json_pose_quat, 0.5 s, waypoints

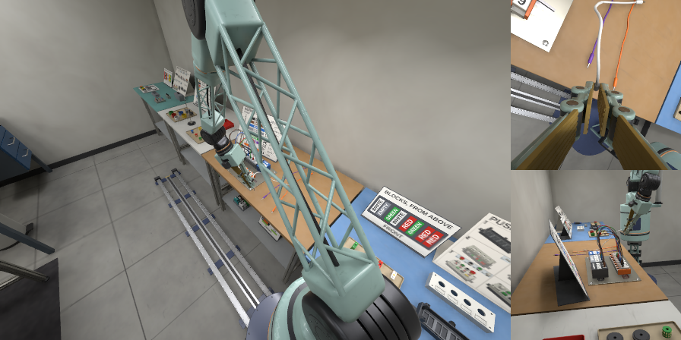R 648 -5 157, -28 -40 -87, -67 -56 48, 8. Base. Head -20 44. Camera 56 182 861, 68 -25 -70, -34 -94 0
{"arm": {"position": [0.648, -0.005, 0.157], "rotation": [0.250, 0.883, -0.394, -0.047], "gripper": 0.008}, "base": [0.000, 0.000, 0.000], "head": [-0.351, 0.769]}

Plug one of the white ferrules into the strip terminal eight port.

{"arm": {"position": [0.784, -0.025, 0.145], "rotation": [0.186, 0.821, -0.510, 0.176], "gripper": 0.000}}
